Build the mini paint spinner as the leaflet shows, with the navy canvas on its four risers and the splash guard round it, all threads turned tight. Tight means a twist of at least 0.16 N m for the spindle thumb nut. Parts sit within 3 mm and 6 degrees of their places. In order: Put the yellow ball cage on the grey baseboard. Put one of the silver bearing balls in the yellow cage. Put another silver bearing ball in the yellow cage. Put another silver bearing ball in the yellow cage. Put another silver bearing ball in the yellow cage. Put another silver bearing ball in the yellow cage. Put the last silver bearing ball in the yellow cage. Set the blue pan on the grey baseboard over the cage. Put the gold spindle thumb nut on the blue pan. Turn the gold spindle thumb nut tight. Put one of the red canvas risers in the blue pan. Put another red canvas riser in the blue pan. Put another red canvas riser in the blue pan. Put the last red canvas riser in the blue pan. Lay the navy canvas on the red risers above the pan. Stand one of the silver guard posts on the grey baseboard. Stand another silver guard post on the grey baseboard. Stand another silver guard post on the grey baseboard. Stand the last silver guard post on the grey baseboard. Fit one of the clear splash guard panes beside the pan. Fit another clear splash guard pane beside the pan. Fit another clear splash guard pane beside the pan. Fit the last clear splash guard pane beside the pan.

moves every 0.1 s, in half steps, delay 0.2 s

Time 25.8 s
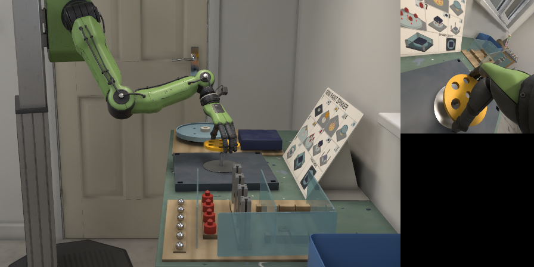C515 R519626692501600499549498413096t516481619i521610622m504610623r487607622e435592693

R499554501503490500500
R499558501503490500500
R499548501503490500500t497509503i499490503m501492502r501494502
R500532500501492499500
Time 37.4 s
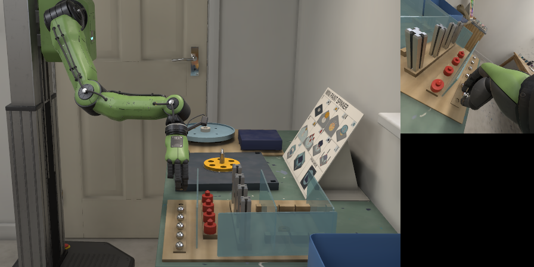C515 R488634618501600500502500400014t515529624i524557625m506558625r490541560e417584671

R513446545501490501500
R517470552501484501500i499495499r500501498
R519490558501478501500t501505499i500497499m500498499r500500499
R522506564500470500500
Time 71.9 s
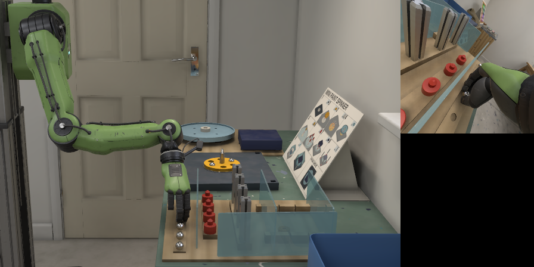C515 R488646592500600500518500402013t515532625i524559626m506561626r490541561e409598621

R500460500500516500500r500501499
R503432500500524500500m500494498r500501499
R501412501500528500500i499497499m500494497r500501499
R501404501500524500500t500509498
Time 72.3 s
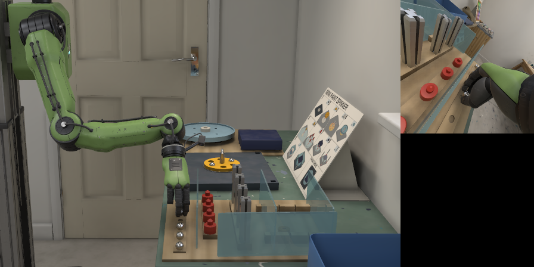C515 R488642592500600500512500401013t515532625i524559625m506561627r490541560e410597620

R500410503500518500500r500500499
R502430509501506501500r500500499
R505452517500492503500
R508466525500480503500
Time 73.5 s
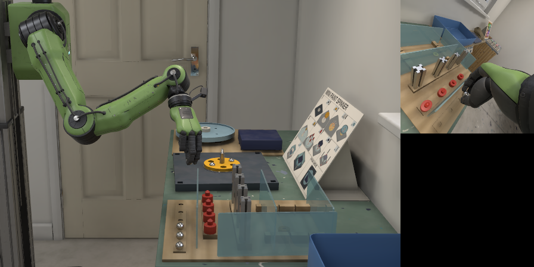C515 R494611606497600499533500405013t515532625i524559625m506561626r490542558e420593621

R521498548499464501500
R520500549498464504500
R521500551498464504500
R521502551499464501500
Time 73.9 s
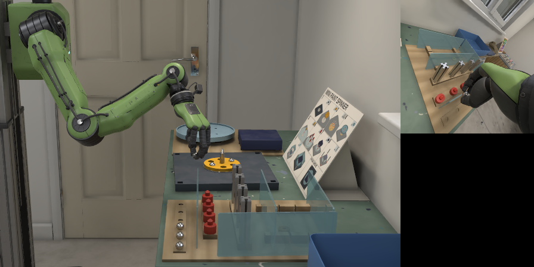C515 R498610616496600496557499418013t515532625i524559625m506561626r490542558e421596626

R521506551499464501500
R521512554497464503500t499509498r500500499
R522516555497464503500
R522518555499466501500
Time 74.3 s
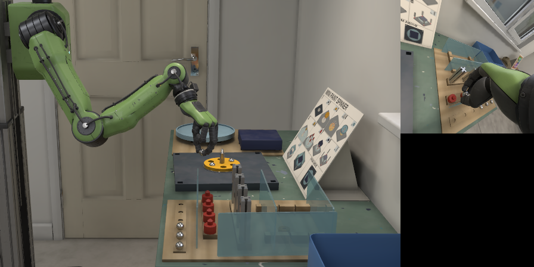C515 R502611626495600493577500436013t515532625i524559625m506561626r490542558e423599633

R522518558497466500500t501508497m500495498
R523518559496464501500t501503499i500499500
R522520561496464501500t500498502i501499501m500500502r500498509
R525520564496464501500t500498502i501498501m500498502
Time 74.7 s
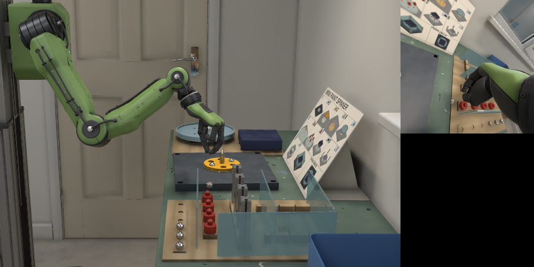C515 R507614638496599489591500459000t515541623i523556624m506555624r490542557e424602641

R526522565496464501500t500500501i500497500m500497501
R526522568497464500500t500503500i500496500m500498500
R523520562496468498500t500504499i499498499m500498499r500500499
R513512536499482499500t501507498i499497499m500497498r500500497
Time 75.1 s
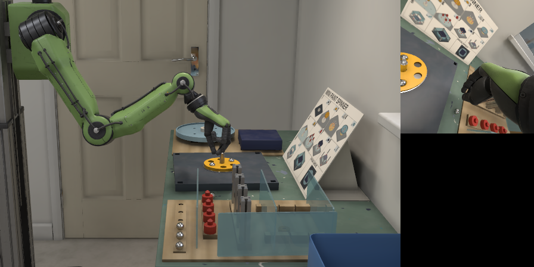C515 R513619653498599484599500488000t515540624i524553625m506552625r490540566e426604651

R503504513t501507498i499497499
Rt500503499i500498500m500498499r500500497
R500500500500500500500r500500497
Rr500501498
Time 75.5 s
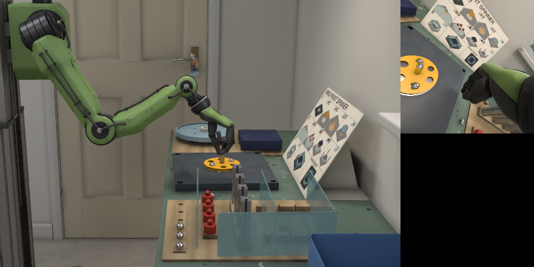C515 R516621659501599483600499500000t515543624i523552625m506552625r490540563e426605657

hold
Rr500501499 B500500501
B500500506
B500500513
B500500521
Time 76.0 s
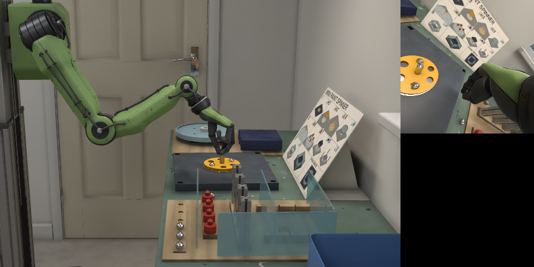C515 R516622659500599483600499500000t515542624i524552625m506552625r490541561e426605657

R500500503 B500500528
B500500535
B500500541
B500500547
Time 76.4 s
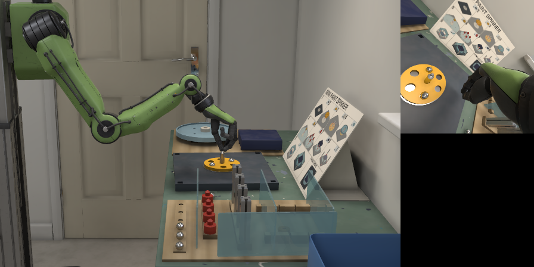C515 R519622670502599483600499507000t515542624i524552625m506552625r490541560e429605661

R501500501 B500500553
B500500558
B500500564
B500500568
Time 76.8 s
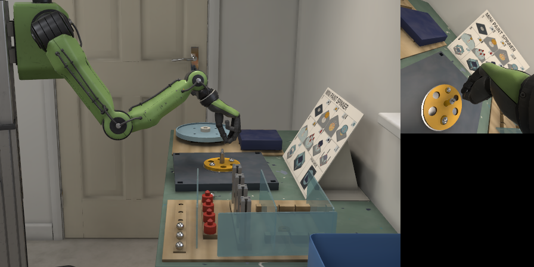C515 R523622691504599484598500519000t515542624i524552625m506552625r490541560e435605671

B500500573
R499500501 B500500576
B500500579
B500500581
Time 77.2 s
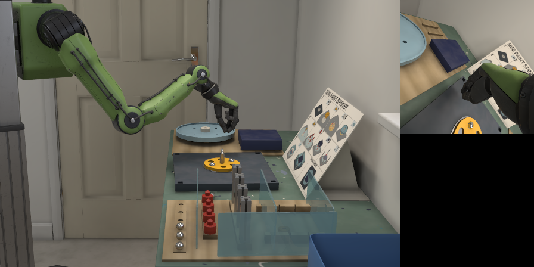C515 R523622729507599485591500541000t515542624i524552625m506552625r490541560e442605688

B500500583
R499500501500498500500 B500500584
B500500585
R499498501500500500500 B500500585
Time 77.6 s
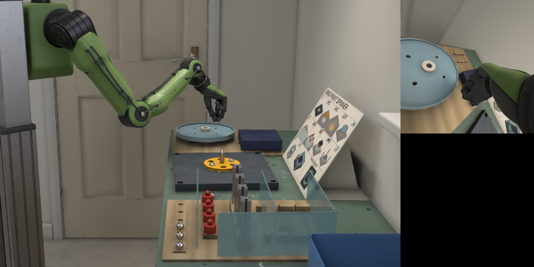C515 R513622769511599487578500562000t515542624i524552625m506552625r490541560e444605708

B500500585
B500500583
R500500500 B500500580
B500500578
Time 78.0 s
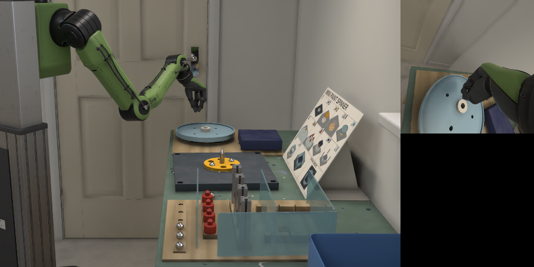C515 R496621802513599490562500578000t515542624i524552625m506552625r490541560e442605730

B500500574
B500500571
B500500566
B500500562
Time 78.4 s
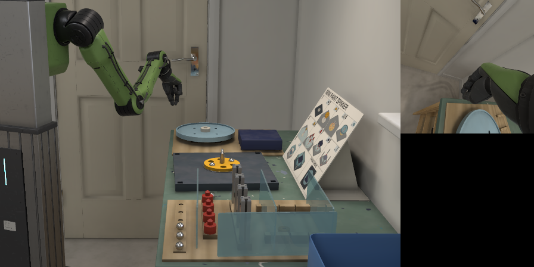C515 R467622834516599494539500592000t515542624i524552625m506552625r490541560e435605749

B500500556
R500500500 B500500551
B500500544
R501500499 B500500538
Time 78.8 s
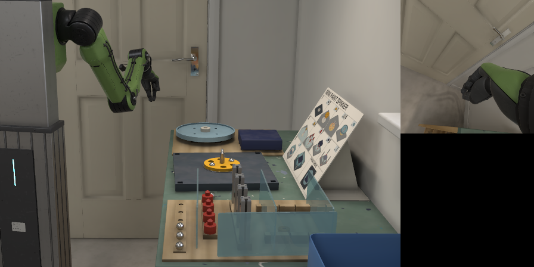C515 R443621852517599497522500598000t515542624i524552625m506552625r490541560e426605763

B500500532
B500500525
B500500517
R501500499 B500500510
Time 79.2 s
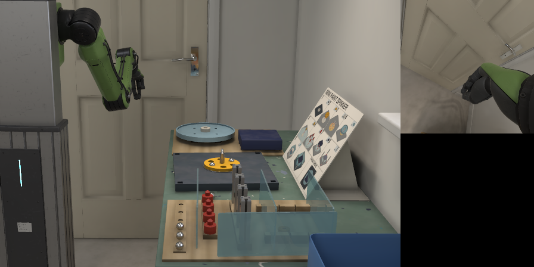C515 R428622859517599498512500599000t515542624i524552625m506552625r490541560e419605770

B499500504
B495500500
B487500499
B479500499
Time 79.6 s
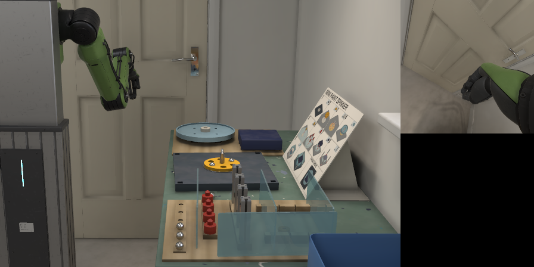C515 R423622862517598499509500600000t515542624i524552625m506552625r490541560e417605772

B471500500
B464500500
B457500500
B450500500
